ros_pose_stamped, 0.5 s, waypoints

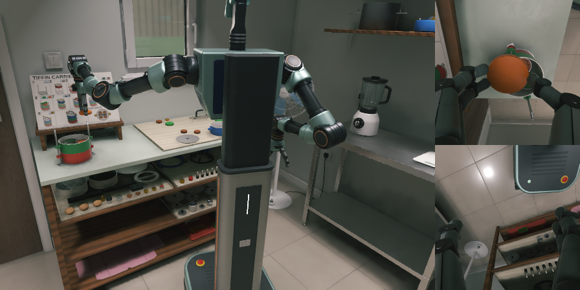R 161 -267 794, 0 0 -100, 0 100 0, 126, tips 0 -75 146, 12 74 147, -12 74 147. L 482 645 1040, 3 1 -100, -97 -25 -3, 52, tips 0 36 145, 12 -34 146, -12 -32 146. Base. Camera -1087 388 1465, 89 -25 -38, -26 -97 3
right_pose: {position: {x: 0.1606, y: -0.2668, z: 0.7942}, orientation: {x: 0.000, y: -1.000, z: 0.001, w: 0.001}}
right_gripper: {position: 0.1261}
right_thumb: {thumb_x: 0.0000, thumb_y: -0.0749, thumb_z: 0.1456}
right_index: {index_x: 0.0115, index_y: 0.0737, index_z: 0.1467}
right_middle: {middle_x: -0.0115, middle_y: 0.0737, middle_z: 0.1467}
left_pose: {position: {x: 0.4823, y: 0.6450, z: 1.0398}, orientation: {x: -0.790, y: 0.613, z: -0.008, w: 0.013}}
left_gripper: {position: 0.0519}
left_thumb: {thumb_x: 0.0000, thumb_y: 0.0361, thumb_z: 0.1451}
left_index: {index_x: 0.0115, index_y: -0.0337, index_z: 0.1464}
left_middle: {middle_x: -0.0115, middle_y: -0.0322, middle_z: 0.1462}
base: {forward: 0.0000, left: 0.0000, turn_left: 0.000}

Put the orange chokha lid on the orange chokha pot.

right_pose: {position: {x: 0.1612, y: -0.2672, z: 0.7943}, orientation: {x: 0.000, y: -1.000, z: 0.000, w: 0.001}}
right_index: {index_x: 0.0115, index_y: 0.0736, index_z: 0.1468}
right_middle: {middle_x: -0.0115, middle_y: 0.0736, middle_z: 0.1468}
left_pose: {position: {x: 0.4837, y: 0.6455, z: 1.0395}, orientation: {x: -0.794, y: 0.608, z: -0.006, w: 0.012}}
left_gripper: {position: 0.0370}
left_thumb: {thumb_x: 0.0000, thumb_y: 0.0225, thumb_z: 0.1426}
left_index: {index_x: 0.0115, index_y: -0.0230, index_z: 0.1444}
left_middle: {middle_x: -0.0115, middle_y: -0.0227, middle_z: 0.1443}
base: {forward: -0.0137, left: -0.0013, turn_left: 0.074}
